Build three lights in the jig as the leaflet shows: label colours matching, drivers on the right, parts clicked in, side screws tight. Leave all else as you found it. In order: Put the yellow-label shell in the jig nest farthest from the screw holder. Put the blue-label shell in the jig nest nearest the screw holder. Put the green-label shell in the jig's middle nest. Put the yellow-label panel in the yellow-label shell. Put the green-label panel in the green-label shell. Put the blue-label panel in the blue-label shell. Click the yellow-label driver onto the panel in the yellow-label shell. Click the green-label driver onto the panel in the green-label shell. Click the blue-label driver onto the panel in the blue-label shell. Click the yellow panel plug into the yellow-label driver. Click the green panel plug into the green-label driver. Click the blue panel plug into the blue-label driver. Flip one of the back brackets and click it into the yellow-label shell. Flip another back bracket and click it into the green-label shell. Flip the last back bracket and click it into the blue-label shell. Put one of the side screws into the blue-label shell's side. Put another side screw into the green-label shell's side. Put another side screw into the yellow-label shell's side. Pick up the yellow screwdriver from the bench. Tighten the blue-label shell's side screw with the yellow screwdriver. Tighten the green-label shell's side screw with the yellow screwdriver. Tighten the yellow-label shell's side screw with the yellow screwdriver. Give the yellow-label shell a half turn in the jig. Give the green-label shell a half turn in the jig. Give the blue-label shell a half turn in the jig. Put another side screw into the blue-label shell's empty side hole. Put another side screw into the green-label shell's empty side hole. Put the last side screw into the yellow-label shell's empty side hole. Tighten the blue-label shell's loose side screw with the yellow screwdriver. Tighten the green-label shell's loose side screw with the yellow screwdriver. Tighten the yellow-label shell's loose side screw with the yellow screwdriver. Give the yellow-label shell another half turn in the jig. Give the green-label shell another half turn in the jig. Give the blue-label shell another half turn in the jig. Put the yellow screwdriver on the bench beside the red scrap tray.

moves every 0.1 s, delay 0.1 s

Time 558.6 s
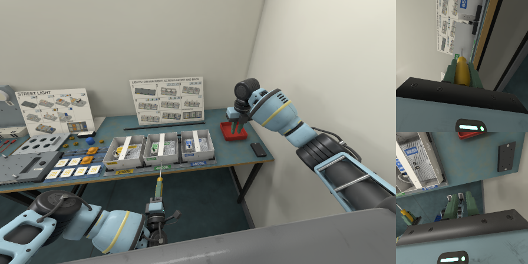C542 R547606375500600500599500515020e591573315 L457647329486500599497600499026e408594281 E492542

L501500492508500447500e483527458
L499499497508500444500e491515473
L500499500508500444500
L500500500508500444500
L499501499508500444500e498507487
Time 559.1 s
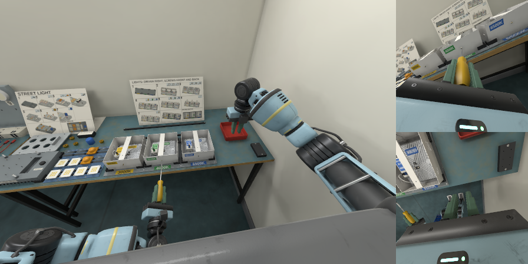C542 R547606375500600500599500515020e591573315 L457647326486500599582556512026e401606264 E492542

L499500499508500445500
L500500500507500445500
L500500500507500445500e499506488
L500500500508500444500
L500500500508500444500
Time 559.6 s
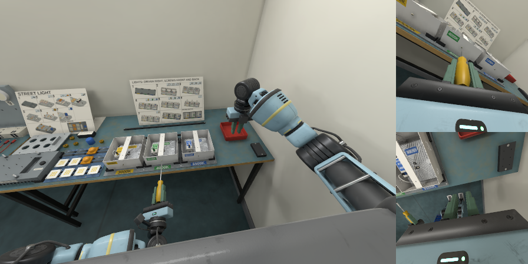C542 R547606375500600500599500515020e591573315 L457647326485500599589456513026e400610256 E492542

L499500499508500444500e499505489
L500499500508500445500
L500500500507500445500
L500500500507501444500e500505490
L500500500508500444500
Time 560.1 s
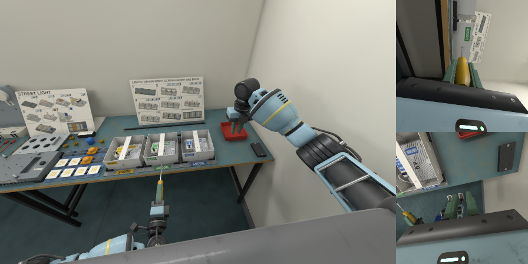C542 R547606375500600500599500515020e591573315 L457647326485501599506400501026e400613250 E492542

L500500500508500444500e502504491
L501499500508500444500
L500499500507500444500
L500501499507501444500e501504491
L500500500508500445500
